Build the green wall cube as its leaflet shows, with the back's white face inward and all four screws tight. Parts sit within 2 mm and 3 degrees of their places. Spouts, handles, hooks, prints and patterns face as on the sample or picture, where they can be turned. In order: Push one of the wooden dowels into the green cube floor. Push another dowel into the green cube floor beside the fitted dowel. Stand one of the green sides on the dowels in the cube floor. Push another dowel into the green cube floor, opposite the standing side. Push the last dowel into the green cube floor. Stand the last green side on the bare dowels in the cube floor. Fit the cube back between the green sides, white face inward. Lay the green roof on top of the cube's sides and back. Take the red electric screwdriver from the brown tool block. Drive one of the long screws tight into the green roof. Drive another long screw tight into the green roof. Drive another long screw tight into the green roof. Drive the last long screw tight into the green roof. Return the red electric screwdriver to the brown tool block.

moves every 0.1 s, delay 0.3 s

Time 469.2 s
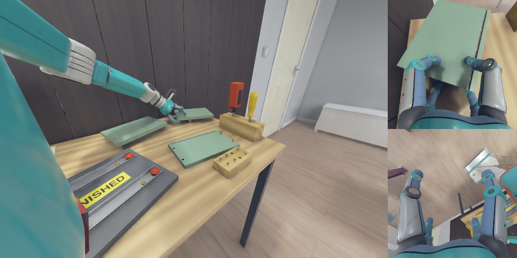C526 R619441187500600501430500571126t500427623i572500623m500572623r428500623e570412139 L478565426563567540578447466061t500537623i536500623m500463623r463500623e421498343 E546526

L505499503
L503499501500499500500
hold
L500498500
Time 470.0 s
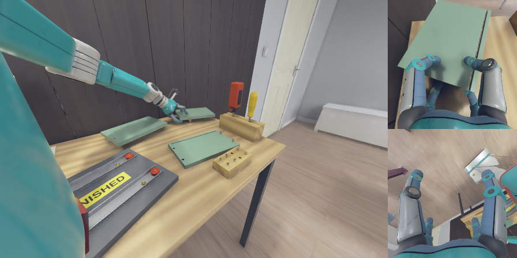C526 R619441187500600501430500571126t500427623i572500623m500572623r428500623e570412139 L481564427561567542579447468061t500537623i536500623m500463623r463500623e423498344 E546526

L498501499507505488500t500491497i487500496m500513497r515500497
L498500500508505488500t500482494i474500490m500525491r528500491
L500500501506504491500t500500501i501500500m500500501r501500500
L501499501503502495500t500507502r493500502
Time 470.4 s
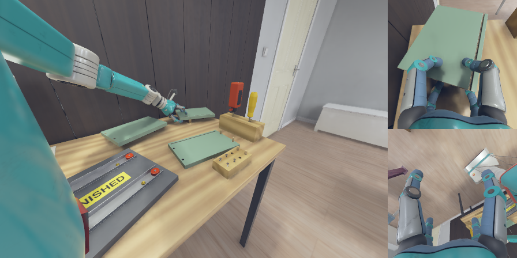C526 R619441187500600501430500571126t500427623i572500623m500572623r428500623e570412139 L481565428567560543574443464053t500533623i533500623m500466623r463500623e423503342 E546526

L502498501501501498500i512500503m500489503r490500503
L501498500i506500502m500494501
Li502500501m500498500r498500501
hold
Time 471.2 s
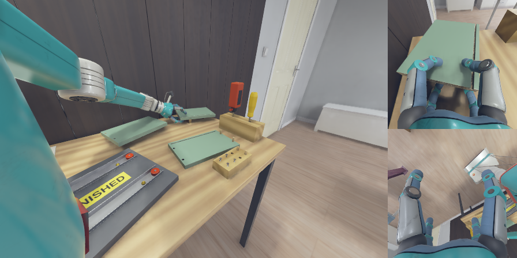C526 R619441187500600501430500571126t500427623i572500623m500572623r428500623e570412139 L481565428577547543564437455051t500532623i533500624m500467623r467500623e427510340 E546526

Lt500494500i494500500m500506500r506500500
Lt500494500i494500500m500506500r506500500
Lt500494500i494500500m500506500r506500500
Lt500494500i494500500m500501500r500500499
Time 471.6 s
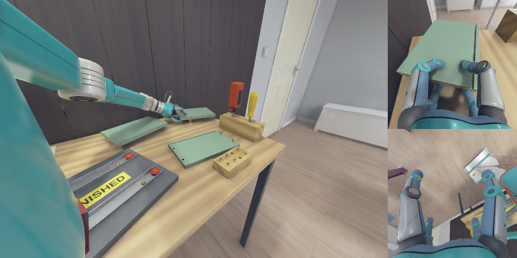C526 R619441187500600501430500571126t500427623i572500623m500572623r428500623e570412139 L481565428577547543564437455040t500526623i526500624m500473623r473500623e427510340 E546526

Lt500498499i496500498m500504498r504500498
Lt500490494i483500491m500518491r519500491
Lt500481488i471500481m500532481r532500482
Lt500476484i463500472m500538473r538500474
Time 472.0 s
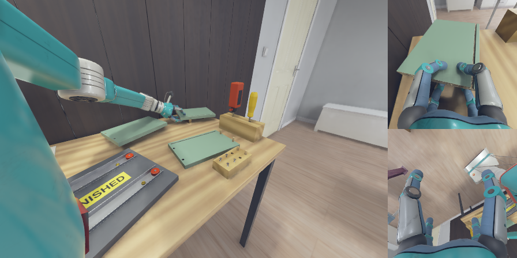C526 R619441187500600501430500571126t500427623i572500623m500572623r428500623e570412139 L481565428577547543564437455030t500520624i522500624m500477624r477500624e427510340 E546526

Li463500473m500536474r536500475
Lr535500476
Lt500477486i465500475m500535475
hold
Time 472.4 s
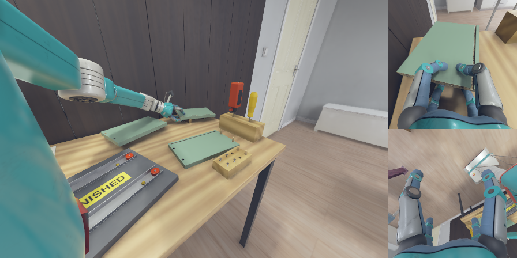C526 R619441187500600501430500571126t500427623i572500623m500572623r428500623e570412139 L481564428577546544563437455025t500518622i520500623m500480623r480500623e427510340 E546526

hold
L500495499
L501488499
L501483500
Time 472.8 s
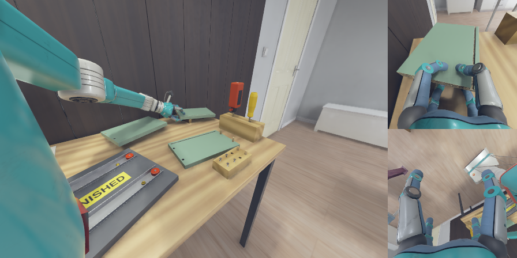C526 R619441187500600501430500571126t500427623i572500623m500572623r428500623e570412139 L481564428578545544563437454024t500517622i520500623m500480623r480500623e426511340 E546526

L502483501t500480487i467499476r535499475
L504480502
L506477503t500481488i470499478r535499475
L508475504i471499478m500536474r534499476
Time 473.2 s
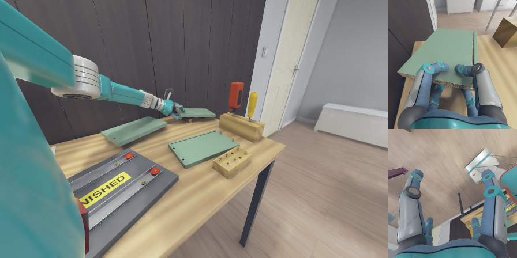C526 R619441187500600501430500571126t500427623i572500623m500572623r428500623e570412139 L482560428578545544563437455022t500515621i517500622m500480623r480500622e423508340 E546526

L508471504i471499478m500535475r533499477
L505467503i471499479m500534476r532499478
L503462502i471498478r532498478
L501461500i471498478r532498478
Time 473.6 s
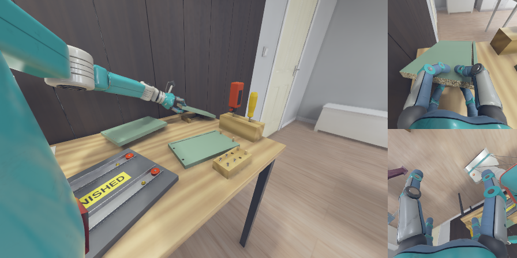C526 R619441187500600501430500571126t500427623i572500623m500572623r428500623e570412139 L484551430577547543563437455020t500514621i515500621m500481622r482500621e421502342 E546526

L500463500i471498478r532498478
L499477499501500499500i471498478r532498478
L499490499i471498478m499534476r532498478
Li471498478m499534476r532498478
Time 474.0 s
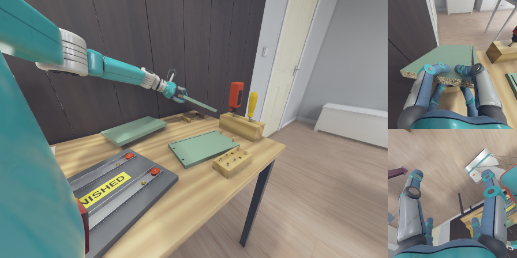C526 R619441187500600501430500571126t500427623i572500623m500572623r428500623e570412139 L486537431577548543564438455021t500515621i515500621m500481622r482500621e417493343 E546526

Li471498478m499534476r532498478
L500493500i471498478m499534476r532498478
L500474500i471498478m499534476r532498478
L500454500i471498478m499534476r531498478
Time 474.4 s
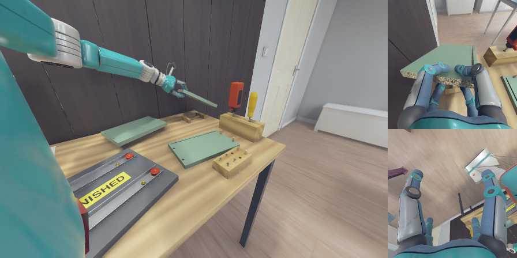C526 R619441187500600501430500571126t500427623i572500623m500572623r428500623e570412139 L486532430577547543564438455021t500515621i515500621m500481622r482500621e415489343 E546526

L499443499i471497478m499534476r531497478
L499442498i471497478m499534476r531497478e493466499
L499442500i471497478m499534475r531497478
L500442499i471497478m499534475r531497478
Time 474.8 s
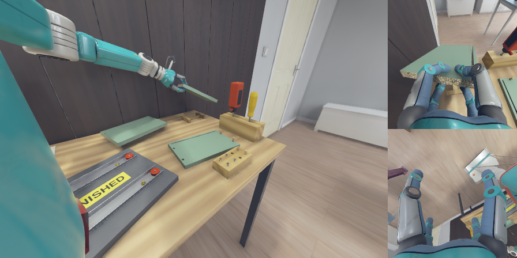C526 R619441187500600501430500571126t500427623i572500623m500572623r428500623e570412139 L486522431577547543564438455021t500515621i515500621m500481622r482500621e414484343 E546526

L502445495i471497478m499534475r531497478
L503447488i471497478m499534475r531497478
L506461473i471497478m499534475r531497478
L511476458i471497478m499534475r531497478
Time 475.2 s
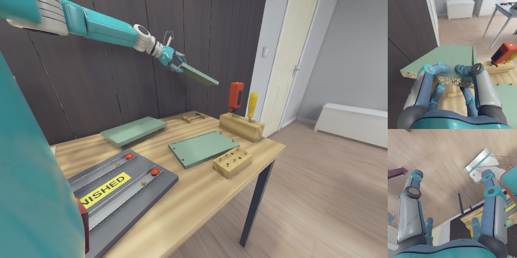C526 R619441187500600501430500571126t500427623i572500623m500572623r428500623e570412139 L486499431577548543564438455021t500515621i515500621m500481622r482500621e412471343 E546526

L513489449i471497478m499534475r531497478
L514495447500500498500i471497479m498534476r531497479
L515498446i472497479m498534476r531497479
L515498446500500499500i472497478m498534475r531497478
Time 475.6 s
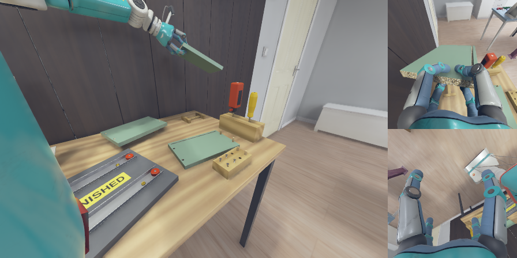C526 R619441187500600501430500571126t500427623i572500623m500572623r428500623e570412139 L489483420577547543564438455021t500515621i515500621m500481622r482500621e405460338 E546526

L515498446i472497478m498534475r531497478
L514498450i472497479m498534476r531497479
L509498469i472497479m498534476r531497479
L503498489i472497479m498534476r531497479
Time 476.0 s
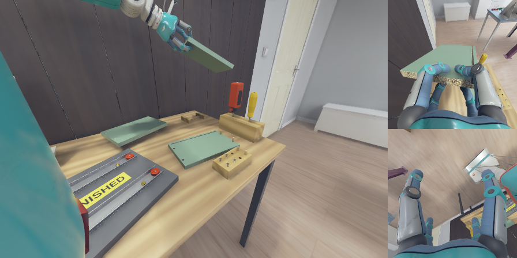C526 R619441187500600501430500571126t500427623i572500623m500572623r428500623e570412139 L495482397577547544564438455021t500515621i515500621m500481622r482500621e397452330 E546526

L500498499i472497479m498534476r531497479
Li472496479m498534476r531496479
L500497499501500499500i472496479m498534475r531496479
Li472496479m498534475r531496479
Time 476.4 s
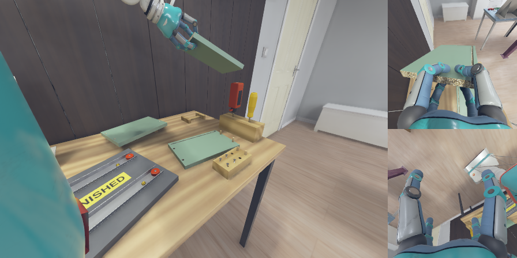C526 R619441187500600501430500571126t500427623i572500623m500572623r428500623e570412139 L499482384577547543564437455021t500515621i515500621m500481622r482500621e394449326 E546526

L499498500i472496479m498534475r531496479
Li472496479m498534475r531496479 B501500500
Li472496479m498534475r531496479 B509500500
Li472496479m498534475r531496479 B523500500
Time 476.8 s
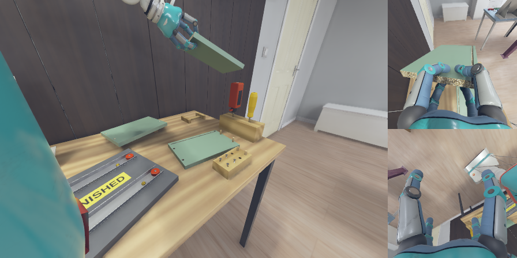C526 R619441187500600501430500571126t500427623i572500623m500572623r428500623e570412139 L500482383577547543564438455021t500515621i515500621m500481622r482500621e394449326 E546526

Lt499481488i472496479m498534475r531496479 B537500500
Li472496479m498534475r531496479 B547500500
Li472496479m498534475r531496479 B552500500
Li472496479m498534475r531496479 B552500500
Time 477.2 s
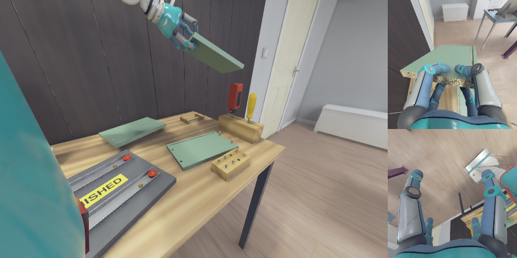C526 R619441186501600501430500571126t500427623i572500623m500572623r428500623e571412140 L499481384577546544563437454021t500515621i515500621m500481622r482500621e395450327 E546526

Li472496479m498534475r531496479 B545500500
Li472496479m498534475r531496479 B532500500
Li472496479m498534475r531496479 B517500501
Li472496480m498534475r531496479 B505500506
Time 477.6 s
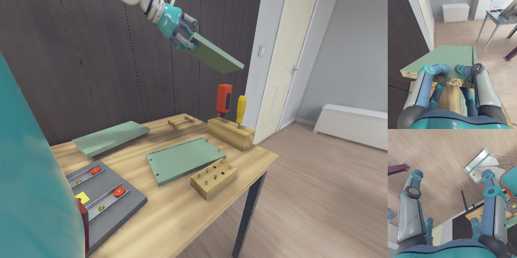C526 R619441187500600501430500571126t500427623i572500623m500572623r428500623e570412139 L499482384577547543564437455021t500515621i515500621m500481622r482500621e394449326 E546526

Li472496480m498534475r531496479 B501500519
Lt499482488i472496480m498534475r531496479 B500500536
R501500502 L499499502t499482488i472496480m497534475r531496479 B500501552
R501499503 Li472496480m497534475r531496479 B499501564
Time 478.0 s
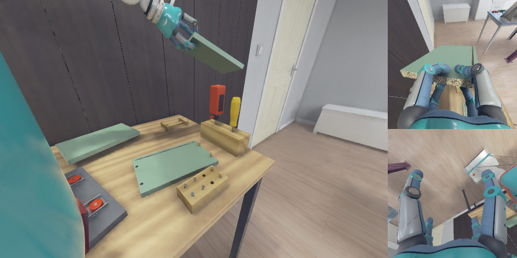C526 R619441187500600500430500571126t500427623i572500623m500572623r428500623e569412139 L499482384577547543564437455021t500515621i515500621m500481622r482500621e394449326 E546526

L497497499i472495480m497534475r531496479 B499502569
Li472495480m497534475r531495479 B500505570
Li472495480m497534475r531495479 B500506570
Li473495480m497534475r531495479 B500507566
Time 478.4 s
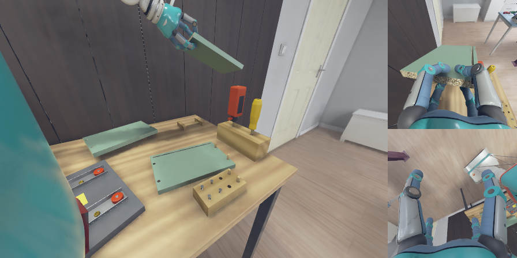C526 R619441187500600501430500571126t500427623i572500623m500572623r428500623e570412139 L499482384577547543564438455021t500515621i515500622m500481622r482500621e394449326 E546526

Li473495480m497535475r531495479 B500509557
R499499498 L500497499i473495480m497535475r531495479 B500511543
Li473495480m497535475r531495479 B500512528
R500499499 L501498500i473495480m497535475r531495479
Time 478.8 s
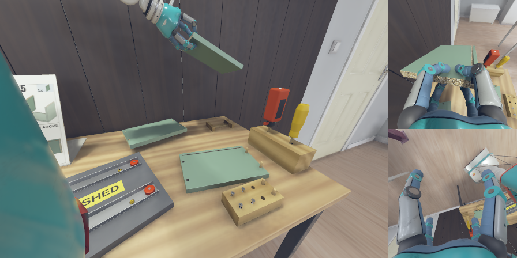C526 R619441187500600500430500571126t500427623i572500623m500572623r428500623e570412139 L499482384577547543564437455021t500515621i515500622m500481622r482500621e394449326 E546526

R500499497 L501497498t499482488i473495480m497535474r531495479
R499499497 L501497498t499482488i473495480m497535474r531495479
Li473495480m497535474r531495479
Lt499482489i473495480m497535474r531495479
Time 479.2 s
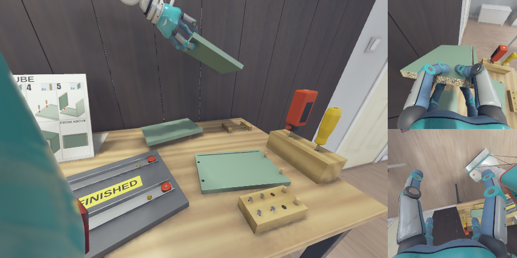C526 R619441187500600500430500571126t500427623i572500623m500572623r428500623e570412139 L499482384577547543564437455021t500515621i515500621m500481622r482500621e394449326 E546526

Lt499482489i473495480m497535474r531495479
Lt499482489i473495480m497535474r531495479
Lt499482489i473495480m497535474r531495479
Lt499482489i473495480m497535474r531495479
